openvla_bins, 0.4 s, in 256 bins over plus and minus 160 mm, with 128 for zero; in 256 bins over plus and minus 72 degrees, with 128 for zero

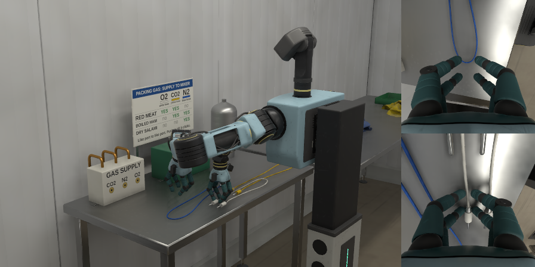R 80 273 2137, 0 97 26, 80 16 -57, 8, tips 19 -12 131, 19 12 131, -19 15 131, -19 -14 131. L -82 211 1940, -5 87 49, 80 32 -51, 21, tips 19 19 131, 19 -19 131, -19 -19 131, -19 19 131. Base. Camera 829, -1 -97 -26

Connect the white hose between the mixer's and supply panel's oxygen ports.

128 128 128 128 128 128 0 128 132 128 128 125 128 128 128 128 128 128 128 128 128 128 128 128 128 49 128 128 128 128 128 128 128 128 128 128 128 128 128 128 128
